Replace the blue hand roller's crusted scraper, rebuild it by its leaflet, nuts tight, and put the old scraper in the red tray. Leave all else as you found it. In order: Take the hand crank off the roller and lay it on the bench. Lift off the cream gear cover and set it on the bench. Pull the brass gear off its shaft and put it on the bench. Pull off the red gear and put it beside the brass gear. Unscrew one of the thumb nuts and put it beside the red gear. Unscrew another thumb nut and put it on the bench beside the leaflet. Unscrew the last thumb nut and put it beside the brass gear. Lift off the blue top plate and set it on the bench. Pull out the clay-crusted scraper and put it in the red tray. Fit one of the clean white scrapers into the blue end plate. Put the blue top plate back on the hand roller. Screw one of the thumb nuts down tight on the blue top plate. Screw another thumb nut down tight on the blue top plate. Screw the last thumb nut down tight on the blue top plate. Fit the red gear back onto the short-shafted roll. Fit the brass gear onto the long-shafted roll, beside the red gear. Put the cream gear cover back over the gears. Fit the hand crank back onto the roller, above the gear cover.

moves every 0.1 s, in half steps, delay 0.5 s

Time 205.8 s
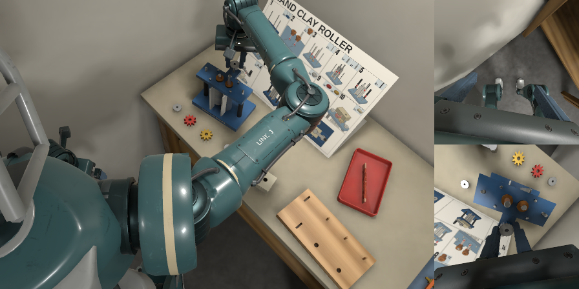C564 R516706411500600500400500506026e543649340 L411745342502599517599500486110e365716278

R500510500
R500510500
hold
hold
hold
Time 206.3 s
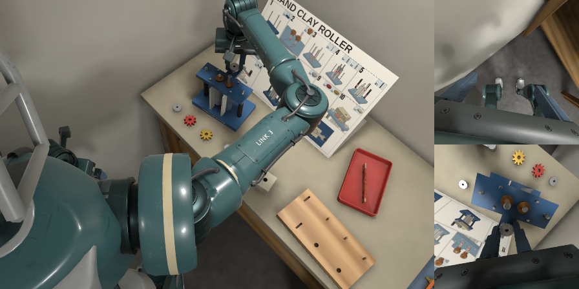C564 R516709411500600500400500506026e543650340 L411745342502599517599500486110e365716278

R502502501500502500500
R502502501500516500500
R502502501500536500500
R502502501500568500500
R502502501500596500500
R502502501500610500500
R502502501500612500500
